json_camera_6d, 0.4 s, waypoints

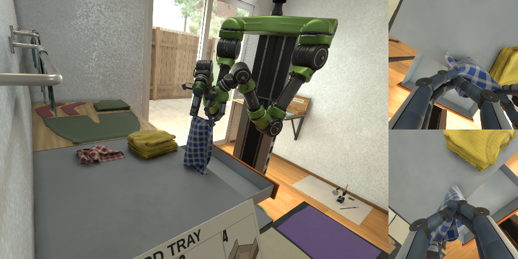R -3 -78 983, -21 95 22, 9 -21 97, 0, tips 0 -4 143, 12 -3 143, -12 2 146. L 85 -45 926, -22 95 23, -87 -29 40, 0, tips 0 8 143, 12 -1 145, -12 -1 145. Base. Camera 1382, 12 -93 -36
{"right": {"position": [-0.003, -0.078, 0.983], "rotation": [-0.973, -0.229, 0.040, 0.089, -0.208, 0.974], "gripper": 0.000, "thumb": [0.000, -0.004, 0.143], "index": [0.012, -0.003, 0.143], "middle": [-0.012, 0.002, 0.146]}, "left": {"position": [0.085, -0.045, 0.926], "rotation": [-0.445, 0.114, -0.888, -0.869, -0.295, 0.397], "gripper": 0.000, "thumb": [0.000, 0.008, 0.143], "index": [0.012, -0.001, 0.145], "middle": [-0.012, -0.001, 0.145]}, "base": [0.000, 0.000, 0.000]}

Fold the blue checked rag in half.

{"right": {"position": [0.003, -0.079, 0.980], "rotation": [-0.971, -0.234, 0.038, 0.089, -0.209, 0.974], "gripper": 0.000, "thumb": [0.000, 0.020, 0.127], "index": [0.012, -0.019, 0.133], "middle": [-0.012, -0.021, 0.132]}, "left": {"position": [0.091, -0.044, 0.923], "rotation": [-0.444, 0.113, -0.889, -0.868, -0.300, 0.395], "gripper": 0.000, "thumb": [0.000, -0.019, 0.127], "index": [0.012, 0.020, 0.132], "middle": [-0.012, 0.021, 0.132]}, "base": [-0.022, 0.085, -0.081]}
